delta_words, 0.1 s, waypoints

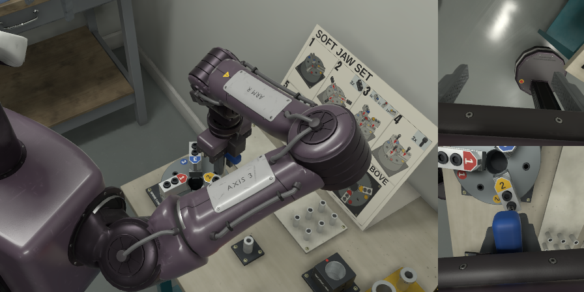R 19 919 696, 0 100 0, 72 0 70, 19. L -379 759 1021, 0 100 0, 86 0 -51, 110. Base. Camera 1973, 1 78 63, 100 -1 0

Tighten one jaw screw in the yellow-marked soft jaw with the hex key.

R up 1 away 1 ccw 26 close 19 L near 1 tipaway 0 B500500500
